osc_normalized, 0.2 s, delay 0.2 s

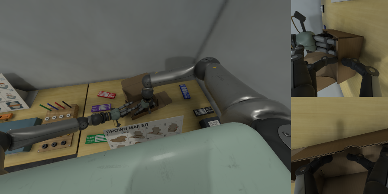R 451 -95 812, -1 1 -100, -8 100 1, 32, tips 0 -26 129, 23 103 129, 0 24 130, -23 102 130. L 438 43 850, 23 -87 -43, -4 44 -90, 9, tips 0 14 127, 23 -92 138, 0 -12 131, -23 -92 137. Base. Head -12 58. Camera 123 -13 1537, 52 -11 -85, -21 -98 0

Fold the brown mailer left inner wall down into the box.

[0.046, -0.137, 0.214, -0.001, 0.000, 0.032, 0.49, 0.000, 0.000, 0.000, 0.000, 0.000, 0.000, 0.000, 0.000, 0.000, 0.000, 0.000, 0.000, -0.006, 0.008, 0.023, 0.031, 0.003, 0.046, 0.72, 0.000, 0.028, 0.009, 0.000, -0.035, -0.020, 0.000, -0.047, 0.017, 0.000, -0.048, -0.034, 0.000, 0.000, 0.000, 0.000, 0.000]
